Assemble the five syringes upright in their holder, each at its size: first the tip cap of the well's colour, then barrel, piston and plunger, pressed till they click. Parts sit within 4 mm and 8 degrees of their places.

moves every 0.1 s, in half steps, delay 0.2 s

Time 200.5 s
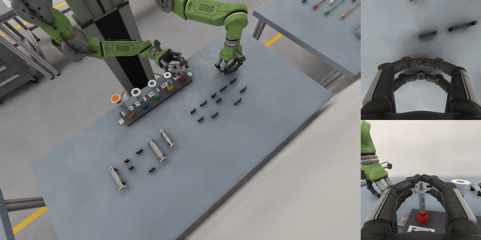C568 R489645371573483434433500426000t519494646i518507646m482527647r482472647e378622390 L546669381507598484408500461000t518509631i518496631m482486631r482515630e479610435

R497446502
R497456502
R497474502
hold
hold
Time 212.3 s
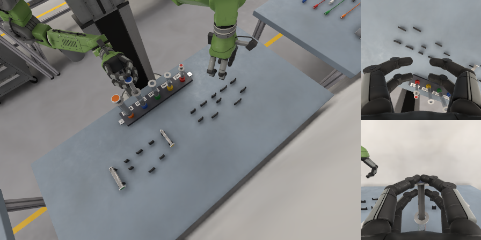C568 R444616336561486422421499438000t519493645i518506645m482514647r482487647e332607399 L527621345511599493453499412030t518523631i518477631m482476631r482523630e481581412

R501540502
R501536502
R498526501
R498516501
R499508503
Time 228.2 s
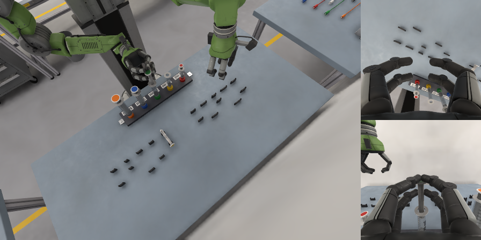C568 R458624348560483422421500439000t519495646i518507646m482512647r482488647e348611385 L527621345511599493453499412030t518523631i518477631m482476631r482523630e481581412

R498522501
hold
hold
hold
Rt500503499i500496498m500507499r500493499
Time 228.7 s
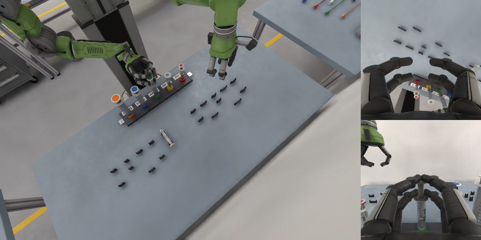C568 R458632349560481422421500439000t519494646i518508646m482512647r482488647e351613385 L527621345511599493453499412030t518523631i518477631m482476631r482523630e481581412

Rm500506499r500494499
Rm500506499r500494499
Rm500509500r500491500
Rm500510501r500490501
Rm500511501r500489501
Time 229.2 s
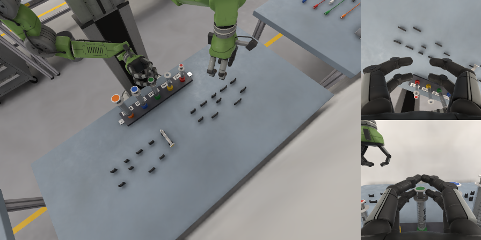C568 R458632348560481422421500439000t519495646i518507646m482518646r482482646e351613385 L527621345511599493453499412030t518523631i518477631m482476631r482523630e481581412

Rm500508501
Rm500505500
Rr500498500
hold
hold
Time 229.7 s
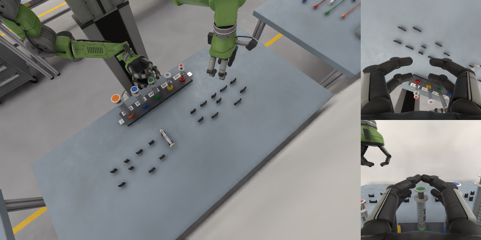C568 R458632348560481422421500439000t519495646i518507646m482531647r482470647e351613385 L527621345511599493453499412030t518523631i518477631m482476631r482523630e481581412

R503510498
R507522493
R507524496
R501518502
R499516503
R498518501
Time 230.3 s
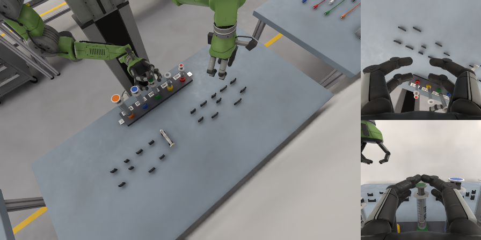C568 R459635347560481422421500439000t519495646i518507646m482531647r482469647e353614386 L527621345511599493453499412030t518523631i518477631m482476631r482523630e481581412

R496522500
R496524500
R496524498
R495520496
R493506497
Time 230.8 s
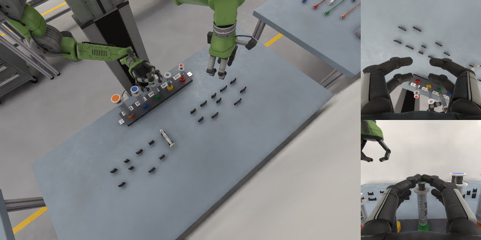C568 R459638348560480423421500439000t519495646i518508646m482531647r482469647e355615387 L527621346511599493453499412030t518523631i518477631m482476631r482523630e481581412

R493488497
R497466499
R498450501
R498448504
R498456504
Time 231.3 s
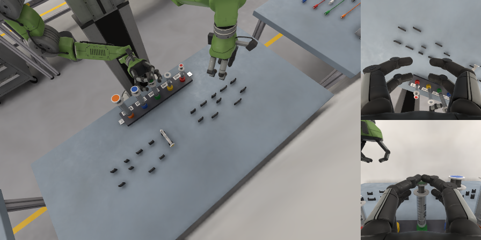C568 R459635347560481422421500439000t519495646i518508646m482531647r482469647e352614386 L527622345511599494453499412030t518523631i518477631m482476631r482523630e481581412

R498474504
hold
hold
R500500500
R500498500t500489501i500510501m500487500r500513500
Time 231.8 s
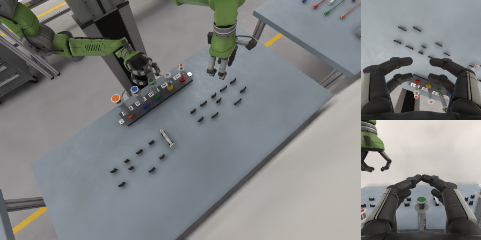C568 R459626348560481422421500439000t519495646i518508646m482531647r482469647e350612386 L527621346511599493453499412030t518523631i518477631m482476631r482523630e481581412

R501492497505500504500t500483500i500515501m500492500r500507500
R504486491513500511500t500480501i500518501m500498500r500501500
R507484484521500515500t500487500
R509482480526500519500
R513482478528500523500
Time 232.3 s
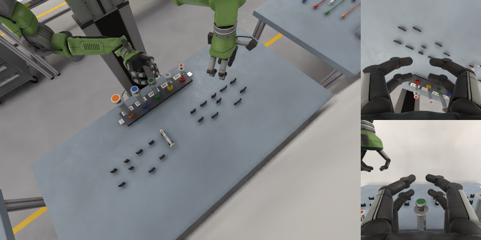C568 R459625347560485422421500439020t519482647i518518647m482523647r482477647e348611386 L527621345511599493453499412030t518523631i518477631m482476631r482523630e481581412

R513484476528500523500m500501500
R514488470528498523500
R516494462530498522500
R518504456530500522500
R519510451530500522500
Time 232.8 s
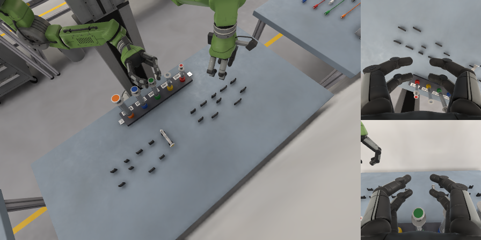C568 R463622339560519422421499439038t519473647i518527647m482527647r482473647e349607391 L527621345511599493453499412030t518523631i518477631m482476631r482523630e481581412

R521516443530500522500
R522520437528500523500
R525524433529500524500
R525528430531498523500
R526532428530498522500
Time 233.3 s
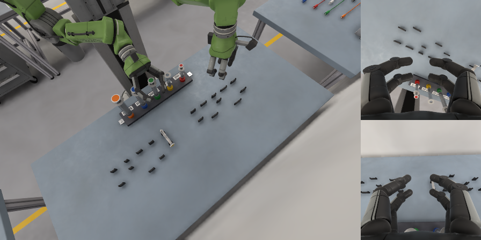C568 R468626326554547430421500439038t519473647i518527647m482527647r482473647e365605395 L527621345511599493453499412030t518523631i518477631m482476631r482523630e481581412

R526534423528500523500
R526534423528500523500
R524534424530500522500
R522534428530500522500
R519534435528500523500
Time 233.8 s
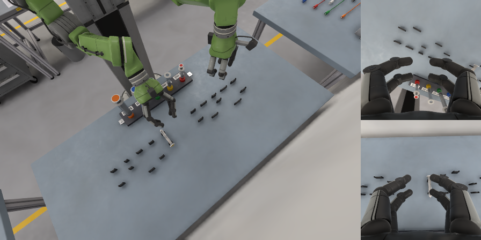C568 R475635306541574446421499438038t519473647i518527647m482527647r482473647e390602382 L527621345511599493453499412030t518523631i518477631m482476631r482523630e481581412

R509532450528500523500
R499528468528500523500
R490526487523500519500
R488524503518500515500
R490522506513502511500
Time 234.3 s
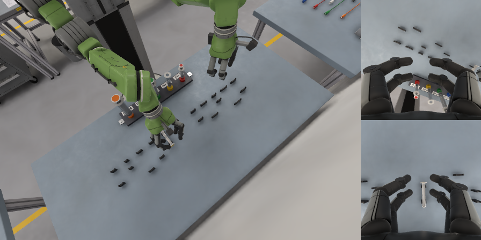C568 R480647289522593472421500438038t519473647i518527647m482527647r482473647e410592360 L527622345511599493453499412030t518523631i518477631m482476631r482523630e480581412

R497516502509500506500
R498512501
R500506500501500502500
hold
R499498503
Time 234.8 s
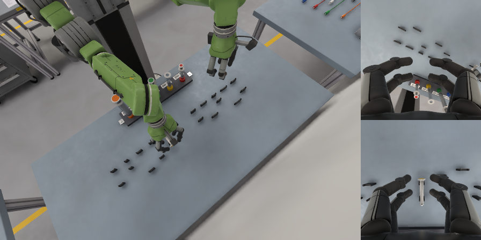C568 R478652289514598483422500438038t519473647i518527647m482527647r482473647e414589355 L527621345511599493453499412030t518523631i518477631m482476631r482523630e480581412

hold
hold
hold
R495518503t500505500i500494500m500495500r500506500
R493536504502500499500
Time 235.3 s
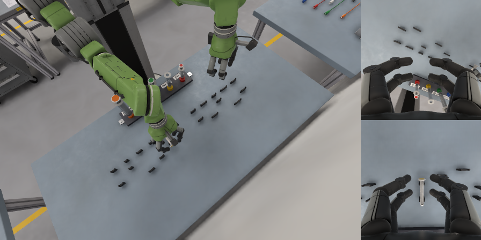C568 R478653289513598483421499438038t519473647i518527647m482527647r482473647e415588354 L527621345511599493453499412030t518523631i518477631m482476631r482523630e480581412

R493540504t500505500i500494500m500495500r500506500
R497530502t500505500i500494500m500495500r500506500
R497520502t500505500i500494500m500495500r500506500
R498510501t500505500i500494500m500495500r500506500
Rt500505500i500494500m500494500r500506500
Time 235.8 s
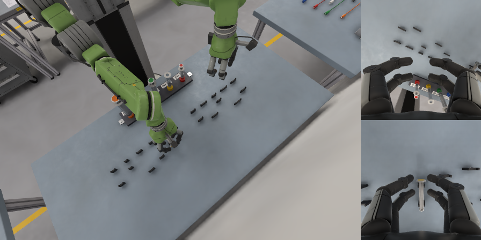C568 R477660290513598484421500438025t519479647i518520647m482521647r482480647e414591354 L527621345511599493453499412030t518523631i518477631m482476631r482523630e480581412

Rt500505500i500494500m500494500r500506500
R499498503t500505500i500494500m500494500r500506500
Rt500505500i500494500m500494500r500506500
Rt500505500i500494500m500494500r500506500
Rt500505500i500495499m500499499r500501499
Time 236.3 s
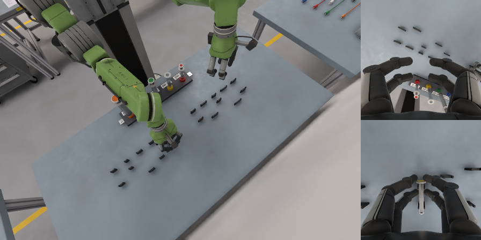C568 R477662290513598484421500438008t519487647i518511647m482513647r482488647e414591354 L527621345511599493453499412030t518523631i518477631m482476631r482523630e480581412

Rt500505500
Rt500503498i500494497m500491496r500509496
Rt500510494i500483491m500480491r500521491
Rt500504497i500491496m500488496r500513496
Rt500501499i500496498m500492498r500508497
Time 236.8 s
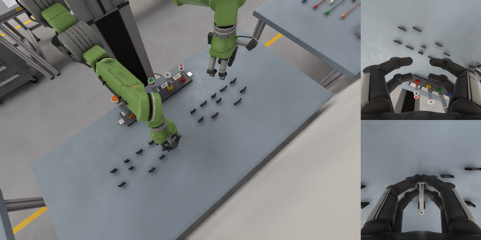C568 R477662290513598484421500438000t519493647i518506647m482512647r482490647e414591354 L527621345511599493453499412030t518523631i518477631m482476631r482523630e480581412

Rr500508497
hold
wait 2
R498498501
R498496501
R498490501
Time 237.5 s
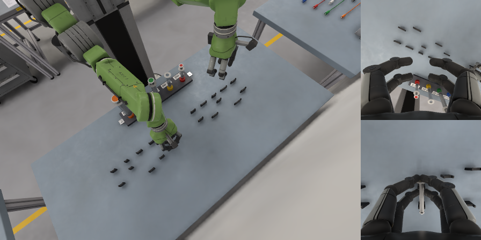C568 R477662290513598484421500438000t519492646i518505646m482512647r482491648e414591354 L527621345511599493453499412030t518523631i518477631m482476631r482523630e480581412

R498482504
R497472514495500496500
R497466530488500491500
R496462551481500484500
R494460567475498478500
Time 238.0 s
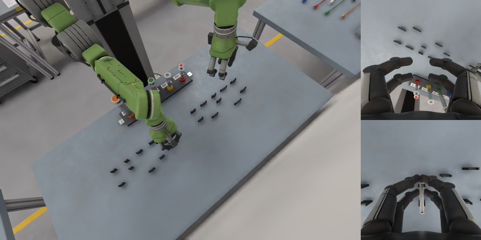C568 R477658290514597482421500438000t519492646i518505646m482512648r482491648e413592356 L527622345511599493453499412030t518523631i518477631m482476631r482523630e480581412

R494458574471498476500
R494458574468498475500
R496456570470498474500t500502499
R499456567471498476500
R497454565471498476500
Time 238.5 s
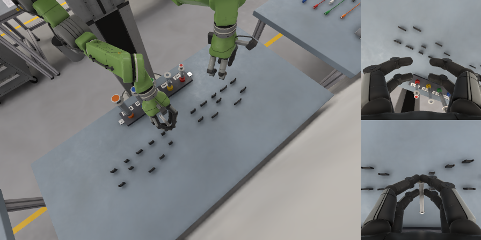C568 R476647306533586461422501437000t519492646i518505646m482512648r482491648e395601378 L527621346511599493453499412030t518523631i518477631m482476631r482523630e481581412

R496452563470498474500
R496450563470498474500
R496450563470496474500
R496452566467496473500
R496456566467498473500i500497499
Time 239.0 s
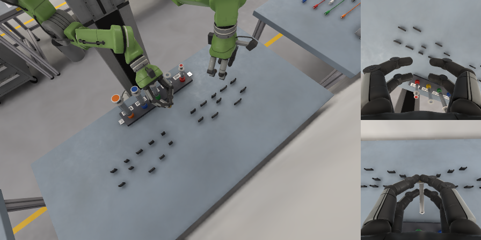C568 R476634323550563441423501436000t519492646i518505646m482512648r482491648e375605392 L527621345511599493453499412030t518523631i518477631m482476631r482523630e481581412

R499464567470498474500
R501472570470496474500
R499482575470496474500
R498490577470498474500
R499496567474498476500
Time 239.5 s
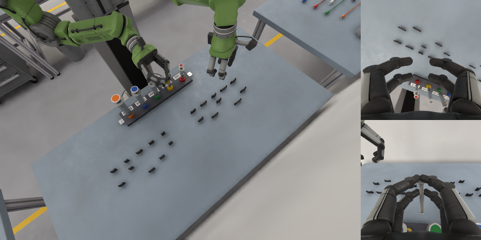C568 R476622340563531429425500434000t519492646i518505646m482512648r482491648e360607392 L527621345511599493453499412030t518523631i518477631m482476631r482523630e481581412

R498500555478498483500
R499502540484498489500
R501500528489498490500
R499502517i500496498
R499500510498500497500
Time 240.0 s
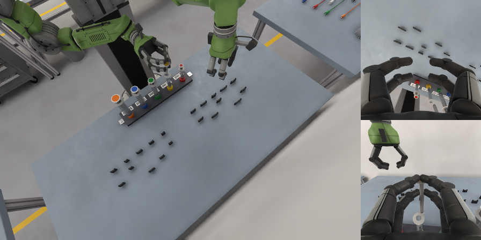C568 R476620355568504426426499432000t519492646i518505646m482512648r482491648e358611386 L527621345511599493453499412030t518523631i518477631m482476631r482523630e481581412

hold
hold
hold
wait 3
R498508501505500504500
R500514500509500506500
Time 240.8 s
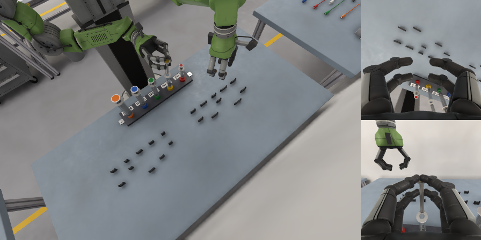C568 R476620357568500427427500432000t519492646i518505646m482512648r482491648e359611385 L527621345511599493453499412030t518523631i518477631m482476631r482523630e481581412

R498512501508500505500
R498510504
R499506503
R500506500
R498506501495500496500
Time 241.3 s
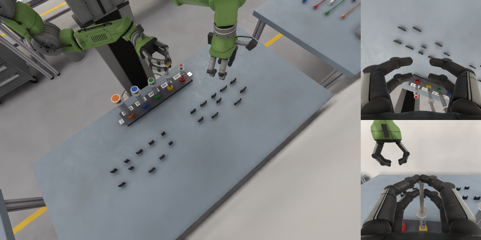C568 R476624358568506427427501432000t519492646i518505646m482512648r482491648e359611385 L527621345511599493453499412030t518523631i518477631m482476631r482523630e481581412

R498508504490500492500
R494512509487500489500
R490518511484500486500
R488526512483500484500
R488532512485500488500
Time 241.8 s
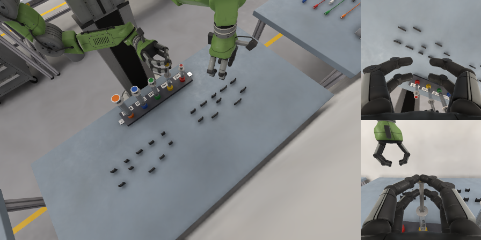C568 R475626358568496427427500432000t519492646i518505646m482512648r482491648e360612385 L527621345511599493453499412030t518523631i518477631m482476631r482523630e481581412

R494532509493500493500
R498526504498500497500
R498520501
R498516501
hold
